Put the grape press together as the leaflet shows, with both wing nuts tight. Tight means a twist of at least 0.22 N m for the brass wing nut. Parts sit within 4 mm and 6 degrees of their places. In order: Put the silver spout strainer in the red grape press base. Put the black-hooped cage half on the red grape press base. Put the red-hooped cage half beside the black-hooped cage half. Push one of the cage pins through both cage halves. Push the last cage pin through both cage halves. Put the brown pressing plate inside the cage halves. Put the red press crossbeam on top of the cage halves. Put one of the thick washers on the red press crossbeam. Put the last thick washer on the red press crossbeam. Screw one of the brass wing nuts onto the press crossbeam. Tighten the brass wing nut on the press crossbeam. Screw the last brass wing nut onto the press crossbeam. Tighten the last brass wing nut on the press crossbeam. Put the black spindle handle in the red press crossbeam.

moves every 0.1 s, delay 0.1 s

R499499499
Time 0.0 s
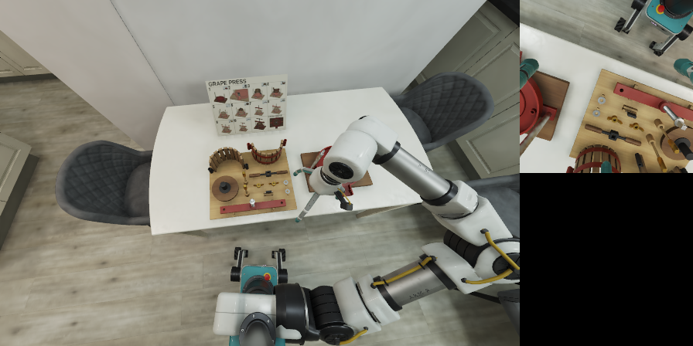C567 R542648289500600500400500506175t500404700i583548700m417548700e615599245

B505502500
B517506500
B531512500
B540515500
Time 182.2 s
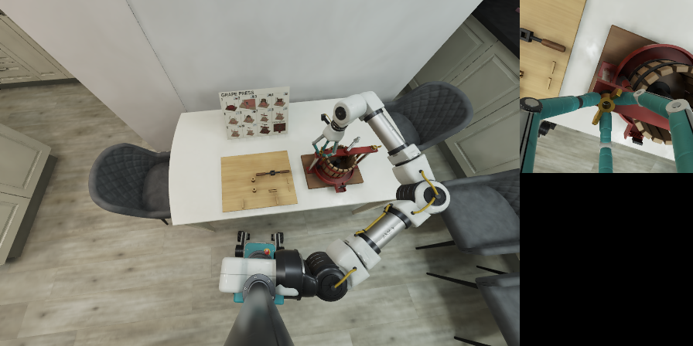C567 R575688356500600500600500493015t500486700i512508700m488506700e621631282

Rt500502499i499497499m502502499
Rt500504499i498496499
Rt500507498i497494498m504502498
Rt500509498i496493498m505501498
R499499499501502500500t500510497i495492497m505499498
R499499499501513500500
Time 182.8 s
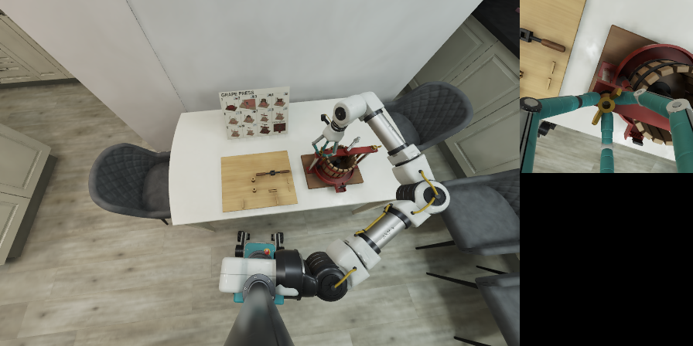C567 R575688356500600500600500493017t500485700i513508700m488508699e622631282

R499499499500528500500e500498499
R499499499500545500500
R500499500500558500500t500502500i497499500m499497501
R500499499500566499500i494500500m498494502e499495499
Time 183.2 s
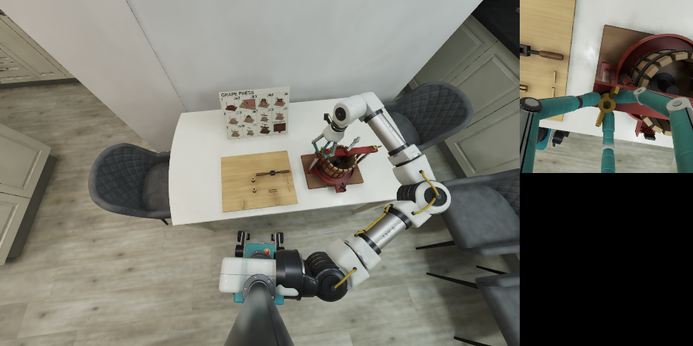C567 R575688356500600500595500470016t500486700i514506700m490510699e622630281

R499499499500570500500t500504499i492503500m497489502
R498499498500571500500t500506498i491504499m498487501
R498499499500571500500t500509497i491504498m500487499
R498500498500571500500t500511496i492502497m504489496e499496500
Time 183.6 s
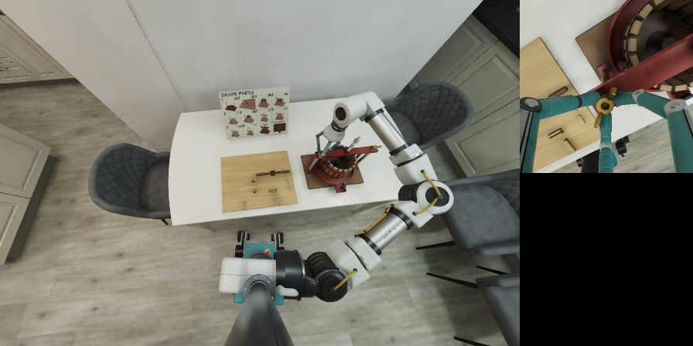C567 R575688356500600500558500419017t500484700i511507700m486507701e621628281

R497500499500571500500
R497499499500571500500
R498499499500571500500
R498499499500571500500e499495499
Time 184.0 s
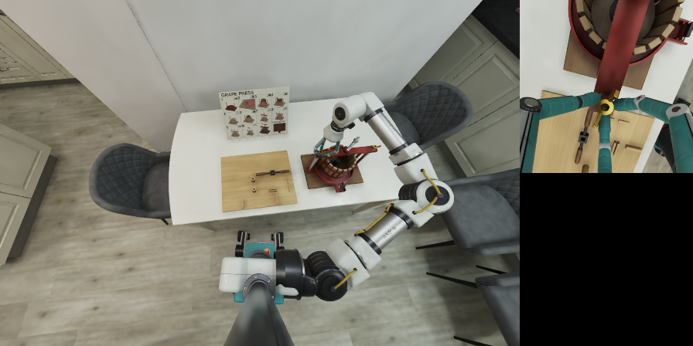C567 R575689357500600500475500403017t500486700i506512699m485506701e621628281

R498499500500570500500
R498499500500565500500
R498499500500557500500
R498499500500539500500
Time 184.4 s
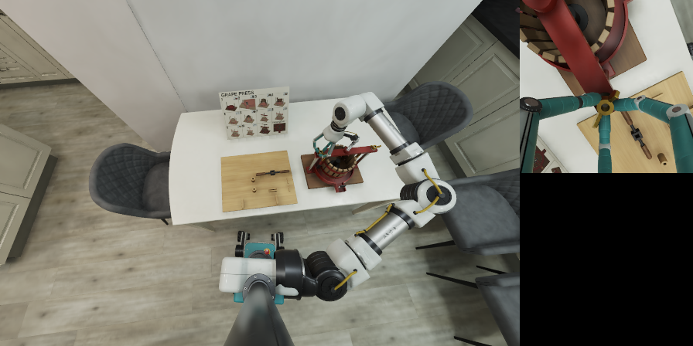C567 R575689357500600500415500447017t500486699i506513699m485506701e620626281

R499499500500522500500
hold
hold
hold
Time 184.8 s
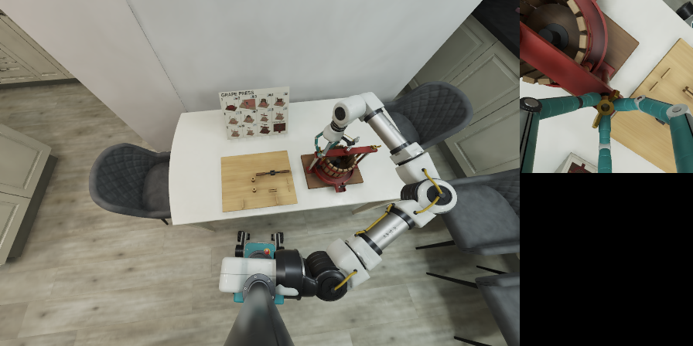C567 R575689357500600499402499479017t500486699i506513699m485506701e620626281

hold
Rt500501500i504496501m503500499
Rt500501500i502498500m501500500
Rt500499500i500501500m499500500
Ri499501499
Rt500498500i500501500m497500500
Rt500498500i502501500m497500500
